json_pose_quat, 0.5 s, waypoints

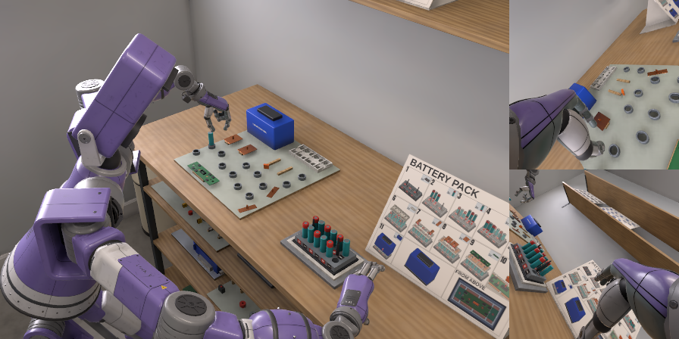R 656 -246 151, 56 48 -67, 21 71 68, 96, tips 15 -12 123, 21 106 124, 4 106 125, -13 107 122. L 341 575 131, 0 0 -100, -99 -10 0, 15, tips 15 -25 124, 15 -68 126, 6 -43 74, -10 -40 66. Base. Camera 367 -1087 1105, 4 82 -57, 100 -8 -3
{"right": {"position": [0.656, -0.246, 0.151], "rotation": [0.240, 0.205, 0.892, 0.324], "gripper": 0.096, "thumb": [0.015, -0.012, 0.123], "index": [0.021, 0.106, 0.124], "middle": [0.004, 0.106, 0.125], "ring": [-0.013, 0.107, 0.122]}, "left": {"position": [0.341, 0.575, 0.131], "rotation": [0.001, 0.742, -0.671, 0.002], "gripper": 0.015, "thumb": [0.015, -0.025, 0.124], "index": [0.015, -0.068, 0.126], "middle": [0.006, -0.043, 0.074], "ring": [-0.010, -0.040, 0.066]}, "base": [0.000, 0.000, 0.000]}

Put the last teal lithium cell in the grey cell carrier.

{"right": {"position": [0.657, -0.246, 0.151]}, "left": {"position": [0.308, 0.644, 0.102], "rotation": [0.000, 0.720, -0.694, -0.001], "thumb": [0.015, -0.026, 0.125], "index": [0.015, -0.068, 0.125]}}
